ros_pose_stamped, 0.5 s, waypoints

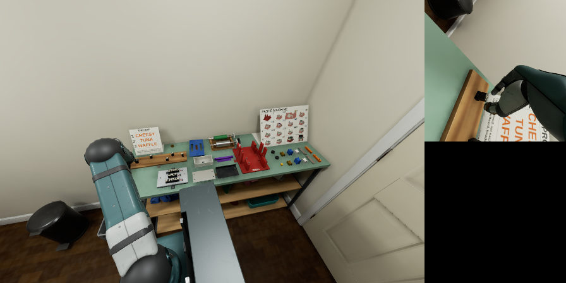R 265 -684 56, -33 -54 -77, 85 -53 0, 11, tips 16 28 125, 15 65 125, 6 44 74. Base. Head -105 41. Camera -82 92 797, -20 -73 -66, -97 26 0
pose: {position: {x: 0.2654, y: -0.6845, z: 0.0563}, orientation: {x: 0.823, y: 0.458, z: -0.294, w: 0.165}}
gripper: {position: 0.0114}
thumb: {thumb_x: 0.0156, thumb_y: 0.0282, thumb_z: 0.1245}
index: {index_x: 0.0155, index_y: 0.0652, index_z: 0.1251}
middle: {middle_x: 0.0059, middle_y: 0.0441, middle_z: 0.0739}
base: {forward: 0.0000, left: 0.0000, turn_left: 0.000}
head: {pan: -1.834, tilt: 0.721}

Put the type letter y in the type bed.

pose: {position: {x: 0.2662, y: -0.6852, z: 0.0412}, orientation: {x: 0.819, y: 0.462, z: -0.297, w: 0.167}}
thumb: {thumb_x: 0.0157, thumb_y: 0.0281, thumb_z: 0.1246}
index: {index_x: 0.0154, index_y: 0.0651, index_z: 0.1251}
middle: {middle_x: 0.0058, middle_y: 0.0440, middle_z: 0.0739}
